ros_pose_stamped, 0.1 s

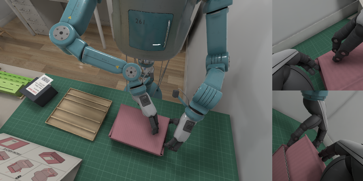R 513 58 104, 24 11 -97, 80 55 26, 96, tips 17 -10 124, 20 107 124, 4 106 125. L 553 151 88, -3 -28 -96, -100 8 1, 81, tips 18 3 124, 22 -94 125, 4 -92 125. Base. Camera 688 26 630, -51 -7 -86, -16 99 1
right_pose: {position: {x: 0.5128, y: 0.0582, z: 0.1040}, orientation: {x: 0.464, y: 0.876, z: 0.105, w: 0.080}}
right_gripper: {position: 0.0960}
right_thumb: {thumb_x: 0.0172, thumb_y: -0.0104, thumb_z: 0.1236}
right_index: {index_x: 0.0204, index_y: 0.1072, index_z: 0.1236}
right_middle: {middle_x: 0.0040, middle_y: 0.1063, middle_z: 0.1253}
left_pose: {position: {x: 0.5531, y: 0.1510, z: 0.0875}, orientation: {x: 0.671, y: -0.727, z: 0.093, w: 0.110}}
left_gripper: {position: 0.0810}
left_thumb: {thumb_x: 0.0175, thumb_y: 0.0032, thumb_z: 0.1241}
left_index: {index_x: 0.0216, index_y: -0.0940, index_z: 0.1254}
left_middle: {middle_x: 0.0043, middle_y: -0.0916, middle_z: 0.1254}
base: {forward: 0.0000, left: 0.0000, turn_left: 0.000}

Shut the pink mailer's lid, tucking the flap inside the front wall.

right_pose: {position: {x: 0.5004, y: 0.0610, z: 0.0950}, orientation: {x: 0.472, y: 0.879, z: 0.070, w: -0.010}}
right_thumb: {thumb_x: 0.0145, thumb_y: -0.0072, thumb_z: 0.1245}
right_index: {index_x: 0.0223, index_y: 0.1028, index_z: 0.1251}
right_middle: {middle_x: 0.0039, middle_y: 0.1070, middle_z: 0.1250}
left_pose: {position: {x: 0.5508, y: 0.1501, z: 0.0697}, orientation: {x: 0.672, y: -0.728, z: 0.092, w: 0.105}}
left_gripper: {position: 0.0662}
left_thumb: {thumb_x: 0.0155, thumb_y: -0.0043, thumb_z: 0.1251}
left_index: {index_x: 0.0205, index_y: -0.0914, index_z: 0.1259}
left_middle: {middle_x: 0.0043, middle_y: -0.0927, middle_z: 0.1254}
base: {forward: -0.0001, left: 0.0000, turn_left: 0.000}
